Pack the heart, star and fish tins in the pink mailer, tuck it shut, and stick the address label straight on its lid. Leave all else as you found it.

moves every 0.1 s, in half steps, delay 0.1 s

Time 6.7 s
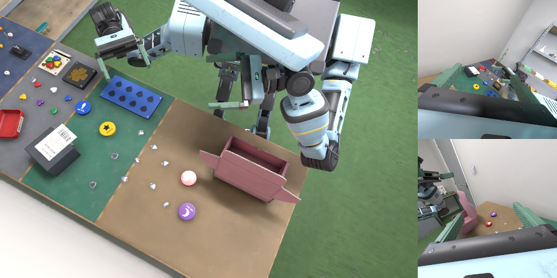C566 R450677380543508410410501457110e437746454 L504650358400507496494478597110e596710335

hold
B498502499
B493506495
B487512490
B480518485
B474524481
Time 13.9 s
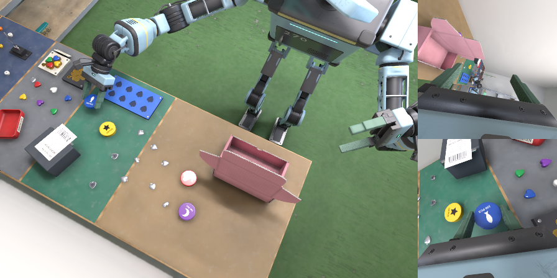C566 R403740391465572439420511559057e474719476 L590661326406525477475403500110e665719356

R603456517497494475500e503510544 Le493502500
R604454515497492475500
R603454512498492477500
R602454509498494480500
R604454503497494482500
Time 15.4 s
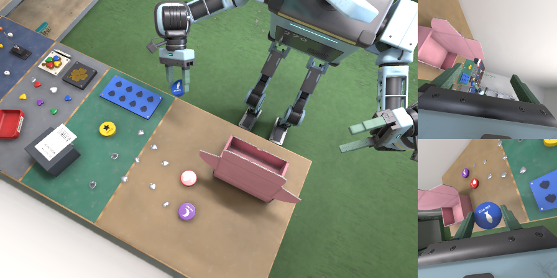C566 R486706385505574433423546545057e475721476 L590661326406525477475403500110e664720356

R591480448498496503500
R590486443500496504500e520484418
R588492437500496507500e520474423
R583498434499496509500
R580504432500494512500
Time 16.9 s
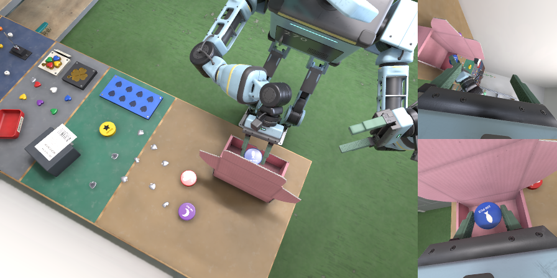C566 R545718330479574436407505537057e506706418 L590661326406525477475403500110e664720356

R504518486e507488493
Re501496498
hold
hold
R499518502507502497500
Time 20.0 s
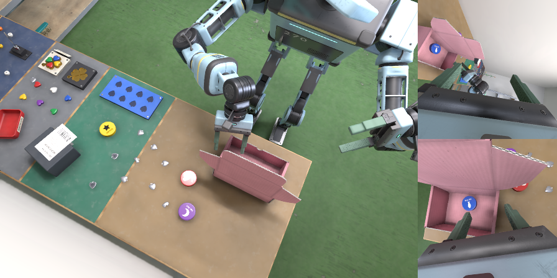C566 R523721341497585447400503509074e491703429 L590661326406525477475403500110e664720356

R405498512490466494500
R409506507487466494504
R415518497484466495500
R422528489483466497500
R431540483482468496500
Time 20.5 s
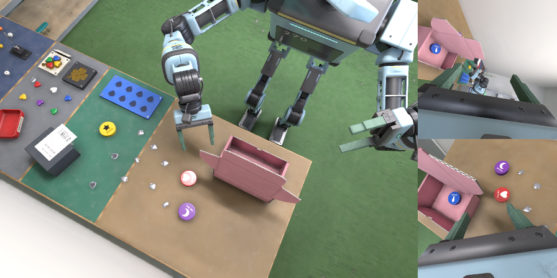C566 R499723343520578441403507476083e479706446 L590661326406525477475403500110e664720356

R440548475479468496500
R453552469476472497500
R469550467476476497503
R485540472481480500500
R498526477487486502500
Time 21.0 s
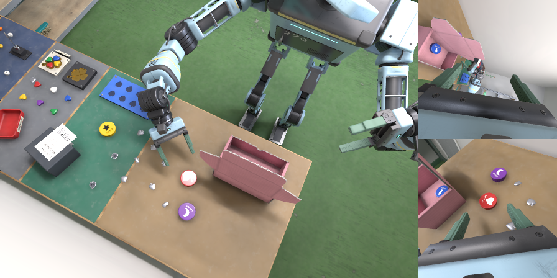C566 R486736335540564435413503450086e482713446 L590661326406525477475403500110e664720356

R503512488493494500500
hold
hold
hold
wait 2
R509512489500500500497
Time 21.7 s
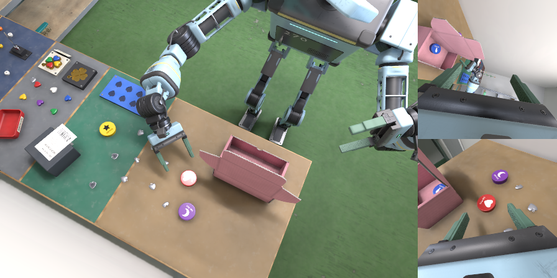C566 R486738333543562434416500446086e485714443 L590661326406525477475403500110e664720356

R519524477500500500495
R527532467
R529532464
R524530468
R519524474
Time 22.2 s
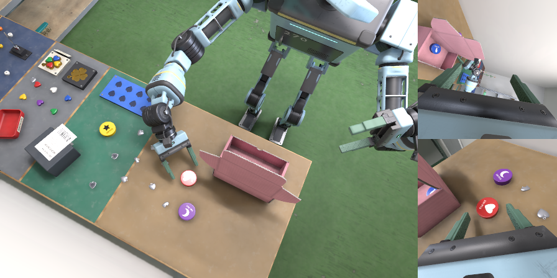C566 R491744327543562434416501446081e489716437 L590661326406525477475403500110e664720356

R514518481
R509512485499500502472
R505508492
R502504497
hold
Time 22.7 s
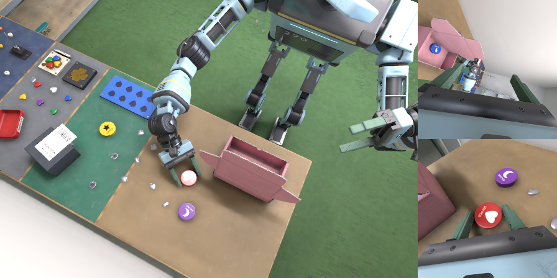C566 R495749322542561434416500446059e494716432 L590661326406525477475403500110e664720356

hold
R499484506503502499500
R497466517506502499495
R497452538510506499500
R503448560517510499500
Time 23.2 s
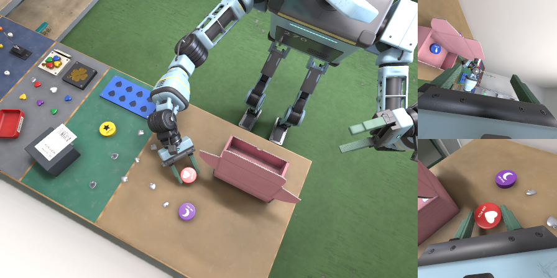C566 R495744324542563435415502447057e492715434 L590661326406525477475403500110e664720356

R511444573520512498500
R522440575520514498500
R532440569519516500500
R545440561518518502500
R559442549515522502500
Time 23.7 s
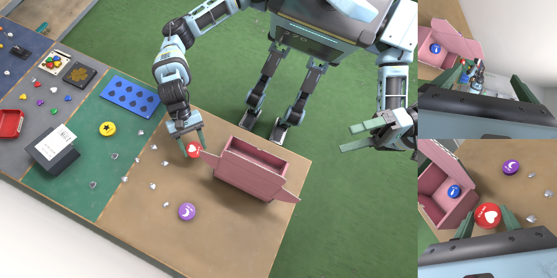C566 R500729343533574442408510461057e480711448 L590661326406525477475403500110e664720356

R571446534514524504500
R582456520514524504500
R587464504511526505500
R590474492510528506500
R592482484508530505500
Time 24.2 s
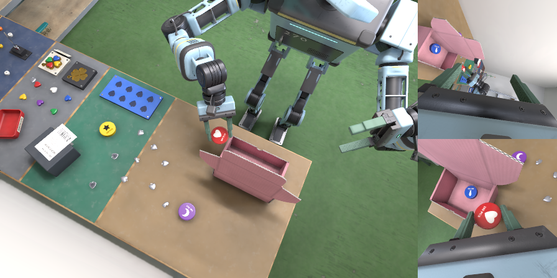C566 R521717349516582445402509485057e480704444 L590661326406525477475403500110e664720356

R592490477507530504500
R590498473506532506500
R589506470506534506500
R587510469504534505500
R580514470501532506500
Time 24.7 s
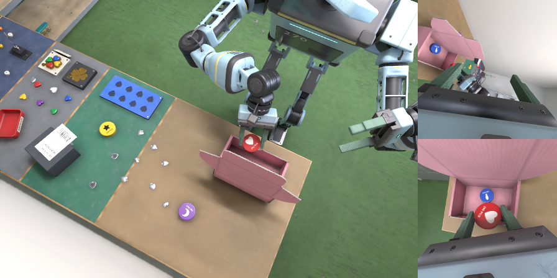C566 R546716342495586449401504516057e496699423 L590661326406525477475403500110e664720356

R569520472501530506500
R548520480501522503500
R529514487499514502500
R513508494500508500500
hold
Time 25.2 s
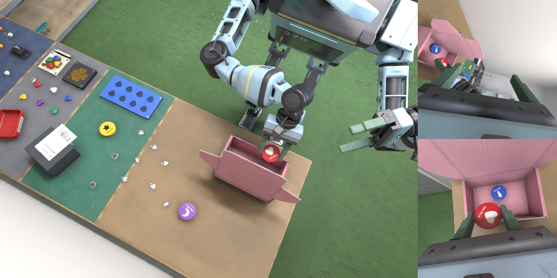C566 R560721336481586452407500536057e514697412 L590661326406525477475403500110e664720356

hold
hold
R499518494507500497500
R499538490516502493500
R498558485524504491500
R497570482525504490500
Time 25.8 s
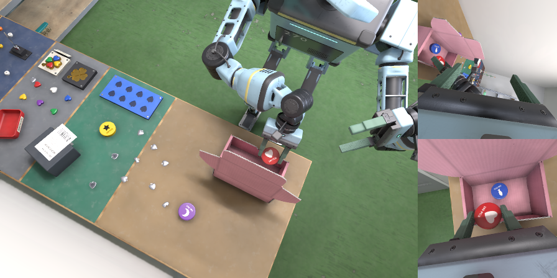C566 R559725335483589457407500538057e517699411 L590661326406525477475403500110e664720356

R497570482519504493500
R494562482512502496500
R495552485
R496542488
R496530491
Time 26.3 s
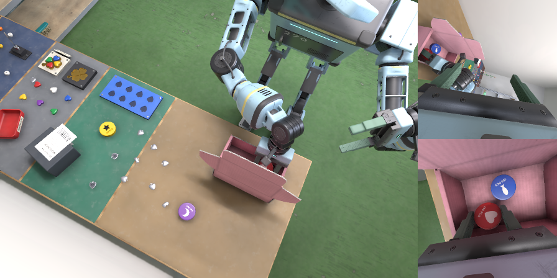C566 R558743330488595472408500540057e524703409 L590661326406525477475403500110e664720356

R495522492500500500510
R497514498500500500508
R498506499
hold
hold
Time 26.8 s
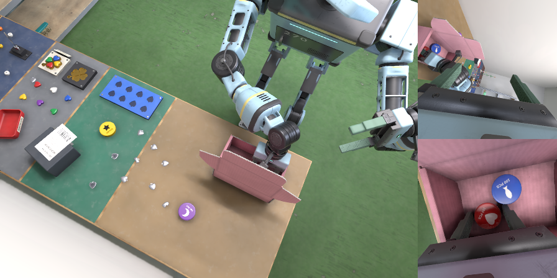C566 R558748329488595472408500540065e524705409 L590661326406525477475403500110e664720356

hold
R503478507
R504458512
R507444516e495484497
R509438520
R508426521
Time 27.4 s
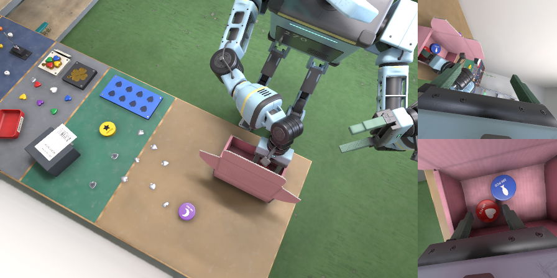C566 R558740331488595472408500540065e523703409 L590661326406525477475403500110e664720356

R495424523497502501500
R458444526492502502500
R419470528486504503503
R400486528483504504500
R398492528486504503506
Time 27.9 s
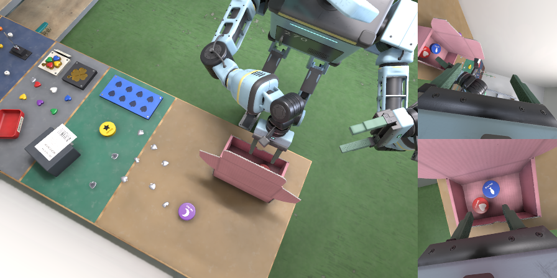C566 R550724337486593466409501542065e512699413 L590661326406525477475403500110e664720356

R398492528486504503500
R399492529486504503508
R399496529488504504500
R399498529488506504503
R401498530488506504500
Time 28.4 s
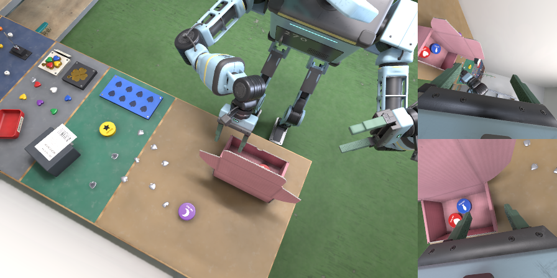C566 R523722346481587454411504545073e491702429 L590661326406525477475403500110e664720356

R399502534490506505500
R399504534490506505500
R399508534490506505505
R400510532490506505500
R400512532492506505500
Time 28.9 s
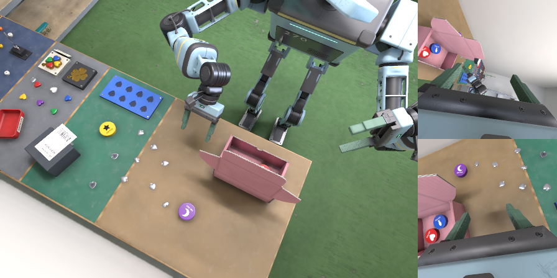C566 R495723355474581447413505549081e477704449 L590661326406525477475403500110e664720356

R402516533492506505500
R402516533491506506504
R402518533493506507500
R400520532494506506500
R400522532494506506500
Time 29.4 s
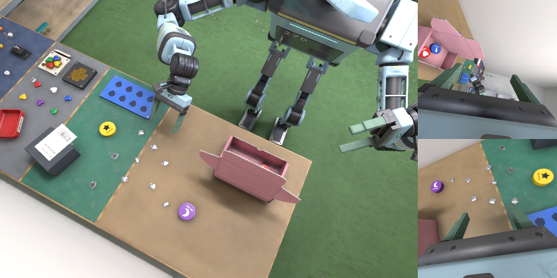C566 R468727364467575442415504553085e470705469 L590661326406525477475403500110e664720356

R401522530494506506500
R402522529494506506500e493490542
R400524528496506507500
R404524525496506507500
R411524522496506507500
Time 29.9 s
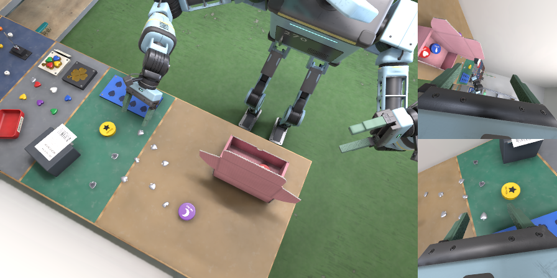C566 R441733372460570441418502558085e468704481 L590661326406525477475403500110e664720356

R431518513497506505500
R454514507500504504500
R477508502
hold
hold
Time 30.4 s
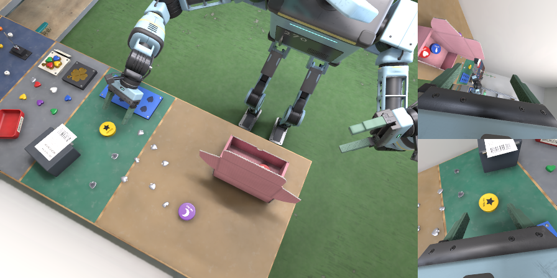C566 R425738376455567441420500561085e468705483 L590661326406525477475403500110e664720356

hold
R493512489500500500497
R482524480500500500495
R477532472
R476534471
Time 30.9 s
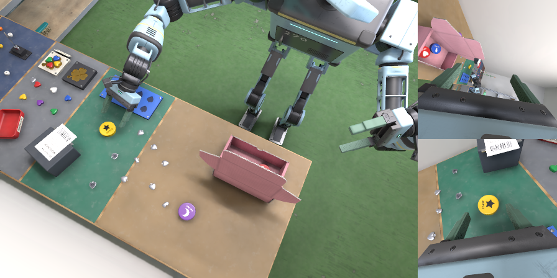C566 R422741373455567441420500561080e469706480 L590661326406525477475403500110e664720356

R481530474
R482522480
R486516484
R490512486500500500473
R494508491
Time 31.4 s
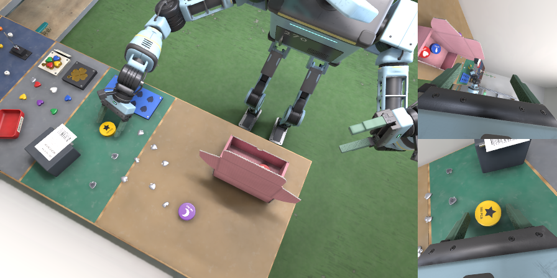C566 R417748367455567441420500561080e471709471 L590661326406525477475403500110e664720356

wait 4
R500500500500500500495
hold
hold
R505480503
R514460504501498498500
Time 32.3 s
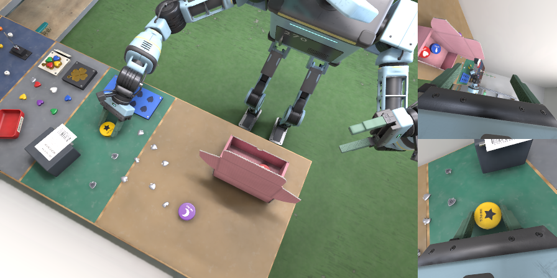C566 R417748366455567441420500561057e472710469 L590661326406525477475403500110e664720356

R538440500502494497500
R564436495506492494500
R582436492507490493500e491470506
R591440490507490493500
R595444488509490494500
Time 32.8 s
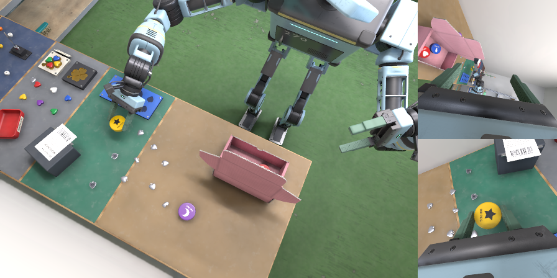C566 R432733365462572442417501555057e469704472 L590661326406525477475403500110e664720356

R597450487509490494500
R601454485506490494500
R602458483506492494500
R603462482506492494500
R603468482508492495500
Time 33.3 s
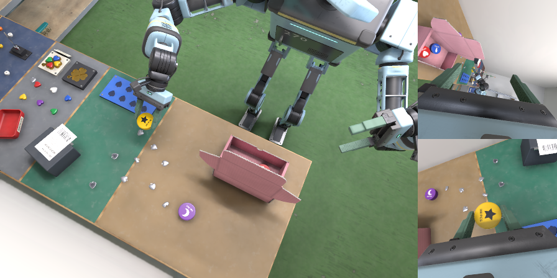C566 R459720362470577444412502548057e470700467 L590661326406525477475403500110e664720356

R605474483507494497500
R608478482507494497500
R606486481507494497500e519492446
R605490478504494498500e523492444
R607494479504494498500e530496441
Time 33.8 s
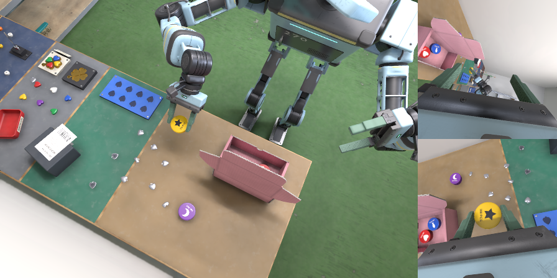C566 R487714356476581447410502543057e474699454 L590661326406525477475403500110e664720356

R607496479506494499500e535496437
R607502479506496499500
R607506479506496499500
R607508479506496499500
R604512480506496499500
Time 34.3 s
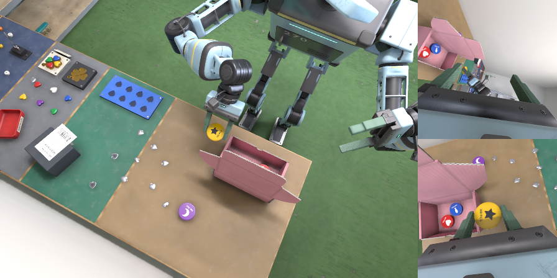C566 R517715350479584450408501539057e484698436 L590661326406525477475403500110e664720356

R600518479
R591520479503498499500
R570522482503498499500
R545518488
R522512495500498500500
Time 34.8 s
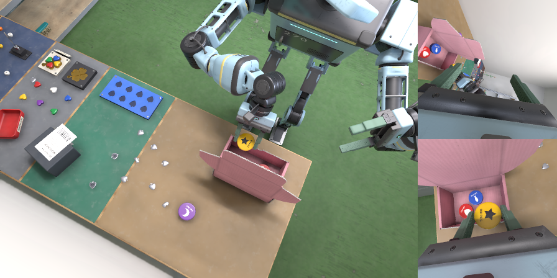C566 R540720345481586452407500537057e498699422 L590661326406525477475403500110e664720356

hold
hold
hold
R497518498508502498500
R494538494516504493500
R491558492522504490500
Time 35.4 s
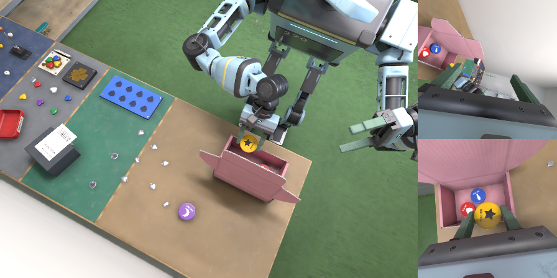C566 R541722344481587454407500537057e500700421 L590661326406525477475403500110e664720356

R489570491525504490500
R490572489521502492500
R491564488512502496500
R491552488
R495540490501500498500
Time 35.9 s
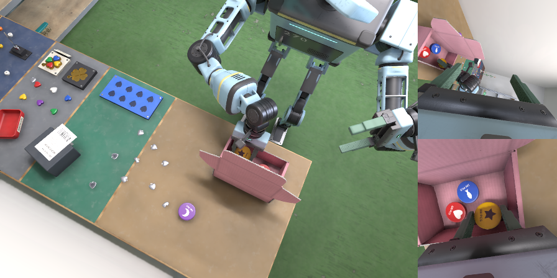C566 R539740342487595472408499540057e504706419 L590661326406525477475403500110e664720356

R496532491
R497524493500500500510
R498514496500500500508
hold
R500500500
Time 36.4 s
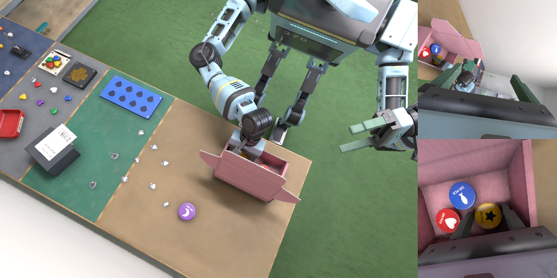C566 R538748339488595473408500540065e505709419 L590661326406525477475403500110e664720356

hold
hold
R503482507 L487508499506498499500
R505462510 L470516495513494498484
R506448513 L455522493520492498500
R508440517 L443530490524490499467
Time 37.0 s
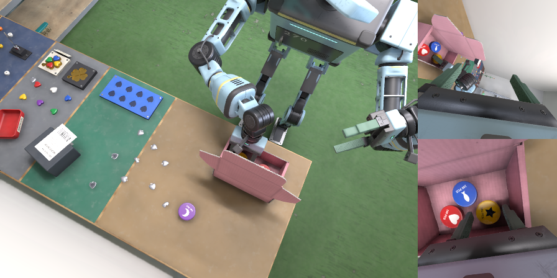C566 R538743341488595472408500540065e505708419 L586663325407527477474404493102e662720356

R509428520 L436534489527488498500
R503422521499498502500e487456499 L435536488528486496480
R473430514491494499500e463460517 L433536487528486496500
R437444506483488497505 L433536487528486496500
R416454502480484497500 L435534488527488498500
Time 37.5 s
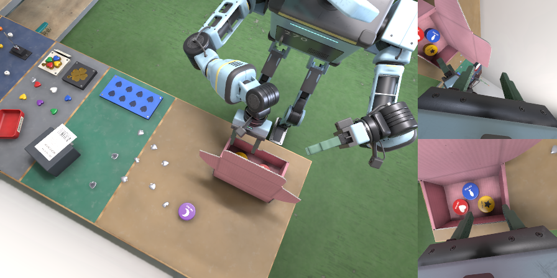C566 R536724345489594467407502537065e500698420 L568673322410536474473410466061e651720357

R412458502478484501503 L444530489524490499500
R411460499477484502500 L460522489518492497500
R409460498479484503500 L473514490513494498500
R408462500480484506500 L486508496
R410464501479484508500 L497504498502498501500
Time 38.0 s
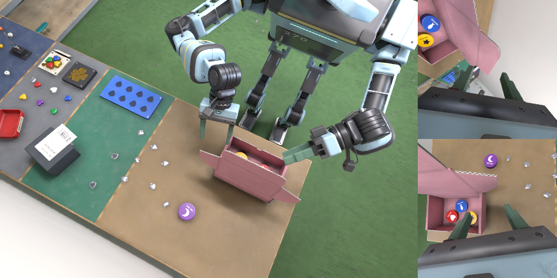C566 R511712345494585448402506521073e484696435 L556679320413543475475418448061e641719358

R413464500480484509500
R418466499482484510503
R437476499486488508500
R458484500490492505500 L500500500
R478492501
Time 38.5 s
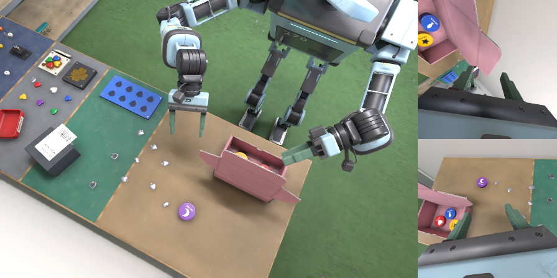C566 R491704346496576435400500507076e476696448 L556679320413542474476418448061e641719359

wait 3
R500500500
hold
hold
L479504496500502500500
L455510489498504499500
L438518485498506499500
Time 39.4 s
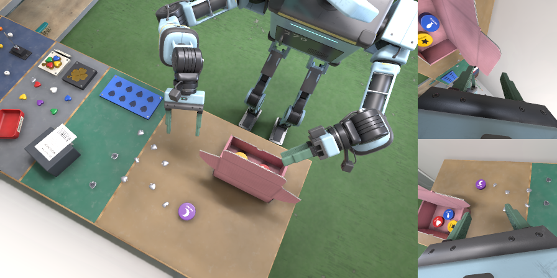C566 R489703346496575434400500506076e475696450 L554679319413542475475418448061e640718359

L435522483500504500492
L441524485499502502500
L455522489497500501480
L478514501493500503500
L498506511489500507490
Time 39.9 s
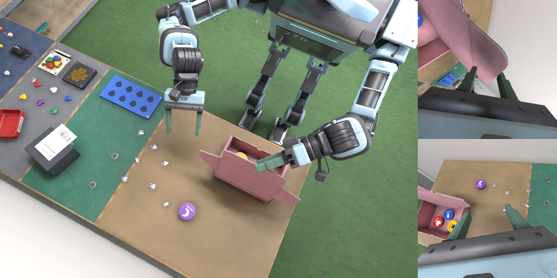C566 R489704346496575434400500506076e475696450 L539685315412542477473418450039e632716361

L507510519479500511500
L510516522471500513494e522564525
L511522521467500515500
L508528517467500515494
L506534513468500513500
